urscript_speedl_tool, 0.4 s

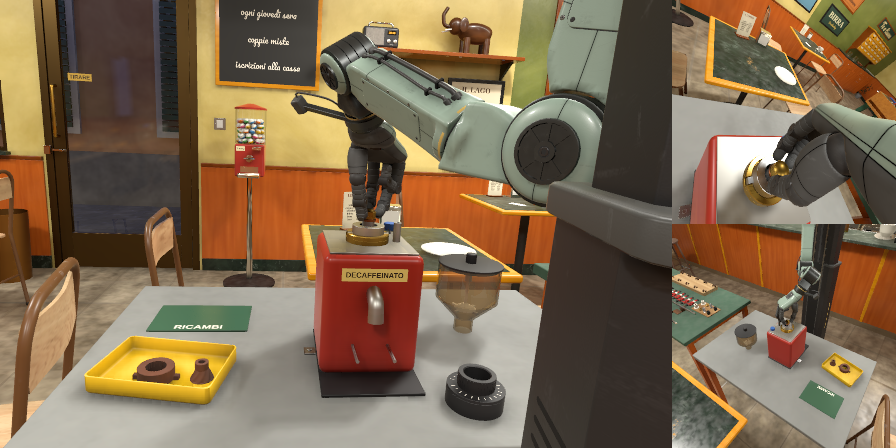R 66 139 794, 0 100 0, 54 0 84, 21, tips 21 35 149, 31 75 150, 8 75 150, -14 50 68. Camera 418, 1 21 98, 100 -5 0

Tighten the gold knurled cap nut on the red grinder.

speedl(in_tool([0.001, 0.001, -0.001, 0.01, 0.01, -1.36]), a=5)
rq_move(187)
set_thumb([-0.003, -0.004, 0.000])
set_index([0.000, 0.007, 0.000])
set_middle([0.000, 0.006, 0.000])
set_ring([0.000, -0.005, 0.026])
